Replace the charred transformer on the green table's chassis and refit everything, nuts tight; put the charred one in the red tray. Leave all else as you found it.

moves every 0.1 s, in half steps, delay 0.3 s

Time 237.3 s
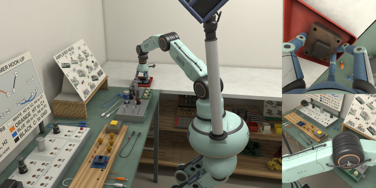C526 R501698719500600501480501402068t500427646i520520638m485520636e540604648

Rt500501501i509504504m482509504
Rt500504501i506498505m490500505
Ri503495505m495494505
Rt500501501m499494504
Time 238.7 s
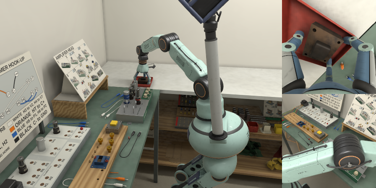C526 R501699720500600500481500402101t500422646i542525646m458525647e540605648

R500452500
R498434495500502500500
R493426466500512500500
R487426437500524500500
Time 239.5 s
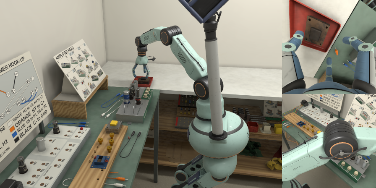C526 R499680710499600501469500405101t500422646i542525646m458525647e542593640

R481438410498532499500
R476446406498534499500
R473462400498536499500
R467476397498538499500
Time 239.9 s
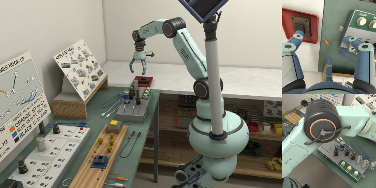C526 R495665691499600501447500415101t500422646i542525646m458525647e545579625

R464490396498540499500
R464498396497540501500
R463500398497540501500
R462500395497540501500
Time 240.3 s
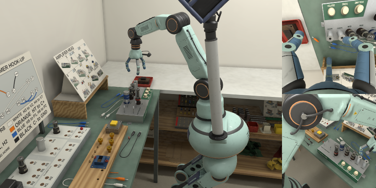C526 R488657670500600501426501433101t500422646i542525646m458525647e547570612

R461500397498538499500
R462500395498540499500
R462500395497540501500
R463500398497540501500
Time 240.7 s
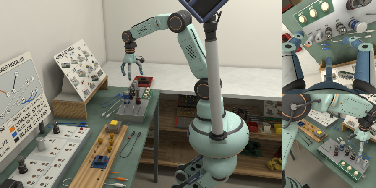C526 R479657644500600501408500462101t500422646i542525646m458525647e549565600

R463500398497540501500
R461502397497540501500
R463506393498536499500
R465512397498530499500
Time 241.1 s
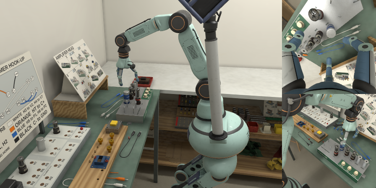C526 R472657624500600501401500488101t500422646i542525646m458525647e548565595

R468520396499524502500
R473526398499516502500
R477534400497508501500
R479542401
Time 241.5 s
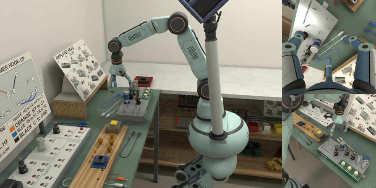C526 R464659601501600501401500513101t500422646i542525646m458525647e545566589

R479546401
R481546401
R482550409
R483554420
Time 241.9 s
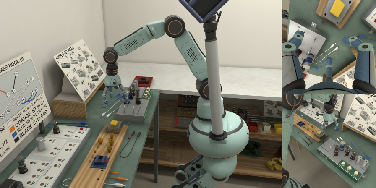C526 R459667579500600501402500519101t500422646i542525646m458525647e539568583

R490550449
R495542476
R500524496
R500508500
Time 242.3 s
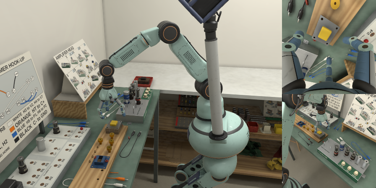C526 R455678560500600501402500519101t500422646i542525646m458525647e531574576

hold
hold
R500510500
R503524499
R503540499
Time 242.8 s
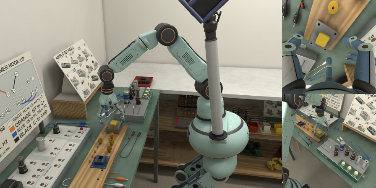C526 R455683558500600500402500519101t500422646i542525646m458525647e529576575

R501548498
R500540500
R500526500
R500514500
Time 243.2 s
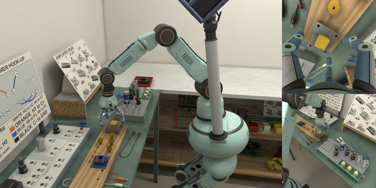C526 R455689558500600500402500519101t500422646i542525646m458525647e526579574

hold
hold
hold
Rt500516500i496497500m504497499
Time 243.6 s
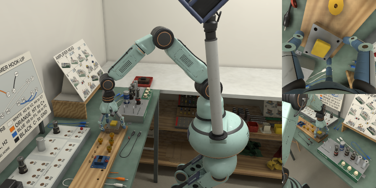C526 R455694558500600500402500519101t500422646i542525646m458525647e524580574

hold
Rt500513500i496497501m504497500
Rt500503500i496498501m504498501
Ri496498500m504498500
Ri495497500m504498500
